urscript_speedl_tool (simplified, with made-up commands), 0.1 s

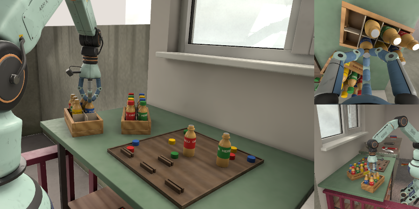R -273 249 976, -3 100 1, -27 -2 96, 12, tips 0 -15 146, 12 8 147, -12 6 146. Base. Camera 382, 1 26 97, 100 -6 0

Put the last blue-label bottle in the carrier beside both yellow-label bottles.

speedl(in_tool([-0.001, -0.001, 0.009, 0.00, 0.00, 0.00]), a=5)
rq_move(255)
set_thumb([0.000, -0.092, 0.044])
set_index([0.096, 0.074, 0.055])
set_middle([-0.095, 0.054, 0.055])
set_base([0.000, 0.000, 0.00])
